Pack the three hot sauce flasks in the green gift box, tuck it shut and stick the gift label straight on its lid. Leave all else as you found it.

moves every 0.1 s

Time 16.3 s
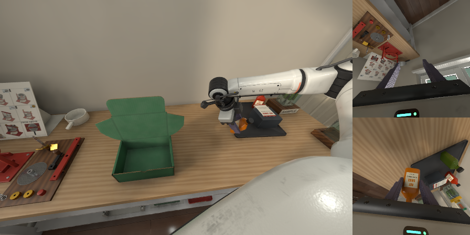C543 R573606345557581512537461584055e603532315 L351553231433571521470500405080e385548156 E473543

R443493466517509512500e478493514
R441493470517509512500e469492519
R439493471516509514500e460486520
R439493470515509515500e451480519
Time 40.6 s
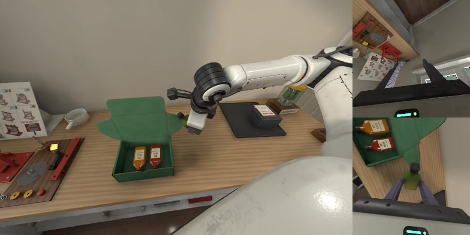C543 R515592334498591541525460588055e590529323 L351554231433571521470500405080e385548156 E473543

R457508479504464485500
R459508482505465485500
R462508484506465484500
R465508486506465484500e451492504
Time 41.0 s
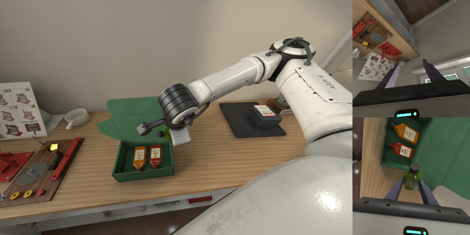C543 R497596326497588547466455583055e565527329 L351553231433571521470500405080e385548156 E473543

R467507488507466483500e453491501
R467507490508466483500e454492497
R468508492509467482500
R469508494509468481500
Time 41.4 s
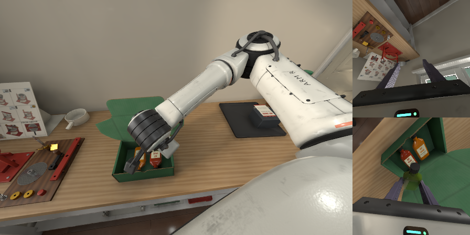C543 R483600322494583555421463548055e545524328 L351554231433571521470500405080e385548156 E473543

R469507497509468479500
R470507499510469479500
R475506499509474481500
R481505499508479484500
